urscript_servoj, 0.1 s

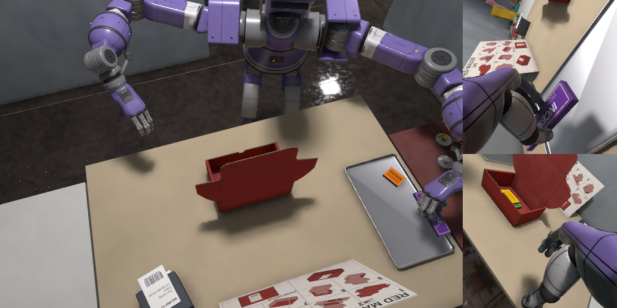R joints 71 105 -34 101 130 -66 -49, 413 -429 973, 0 0 -100, 69 72 0, 75, tips 15 2 124, 21 91 125, 4 91 125, -13 93 122. L joints 126 68 -97 58 133 -59 -98, 618 472 897, 42 13 -90, -38 92 -5, 34, tips 15 -19 124, 21 -69 126, 4 -66 125, -13 -61 122. Torso joints 319. Base. Camera 1065 -63 1889, -51 -6 -86, -9 100 -2
servoj([1.2425, 1.8392, -0.5962, 1.7628, 2.2679, -1.1537, -0.8591]) # right
rq_move(56) # right
set_thumb([0.015, 0.002, 0.124]) # right
set_index([0.021, 0.091, 0.125]) # right
set_middle([0.004, 0.091, 0.125]) # right
set_ring([-0.013, 0.093, 0.122]) # right
servoj([2.2041, 1.1815, -1.6897, 1.0090, 2.3165, -1.0307, -1.7154]) # left
rq_move(166) # left
set_thumb([0.015, -0.019, 0.124]) # left
set_index([0.021, -0.069, 0.126]) # left
set_middle([0.004, -0.066, 0.125]) # left
set_ring([-0.013, -0.061, 0.122]) # left
set_torso([0.319])
set_base([0.000, 0.000, 0.0000])

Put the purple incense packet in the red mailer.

servoj([1.2421, 1.8398, -0.5962, 1.7623, 2.2689, -1.1536, -0.8601]) # right
set_ring([-0.013, 0.092, 0.122]) # right
servoj([2.2956, 1.3092, -1.7688, 1.3632, 2.1059, -0.8291, -1.3463]) # left
rq_move(206) # left
set_thumb([0.016, -0.033, 0.122]) # left
set_index([0.021, -0.058, 0.123]) # left
set_middle([0.004, -0.063, 0.124]) # left
set_base([0.000, 0.000, 0.0001])
